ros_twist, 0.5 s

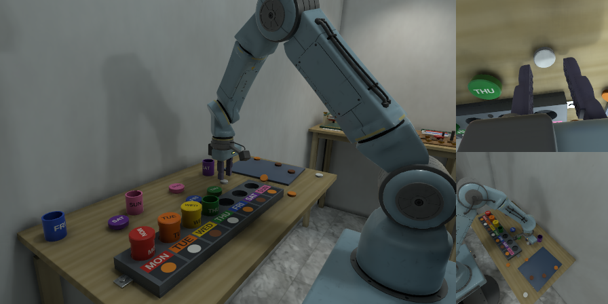R 541 -74 32, 0 0 -100, 1 -100 0, 33. Base. Camera 73 586 343, 54 -79 -28, -82 -57 3

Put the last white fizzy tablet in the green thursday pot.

twist: {linear: {x: 0.001, y: -0.005, z: -0.033}, angular: {x: 0.00, y: 0.00, z: 0.00}}
gripper: {position: 0.033}
cmd_vel: {linear: {x: 0.000, y: 0.000}, angular: {z: 0.000}}
